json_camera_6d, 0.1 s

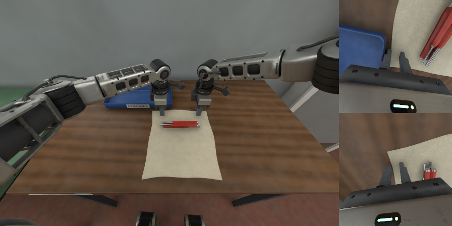R 135 -10 588, 0 66 75, -1 75 -66, 22. L -33 -10 588, 0 66 75, -2 75 -66, 22. Base. Head 3 49. Camera 1308, 0 -66 -75
{"right": {"position": [0.135, -0.010, 0.588], "rotation": [1.000, 0.010, -0.008, -0.013, 0.751, -0.661], "gripper": 0.022}, "left": {"position": [-0.033, -0.010, 0.588], "rotation": [1.000, 0.010, -0.015, -0.018, 0.750, -0.661], "gripper": 0.022}, "base": [0.000, 0.000, 0.000], "head": [0.052, 0.849]}

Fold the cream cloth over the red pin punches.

{"right": {"position": [0.135, -0.006, 0.589], "rotation": [1.000, 0.010, -0.007, -0.012, 0.750, -0.661], "gripper": 0.017}, "left": {"position": [-0.034, -0.006, 0.587], "rotation": [1.000, 0.010, -0.016, -0.018, 0.749, -0.662], "gripper": 0.015}, "base": [0.000, 0.000, 0.000], "head": [0.053, 0.849]}
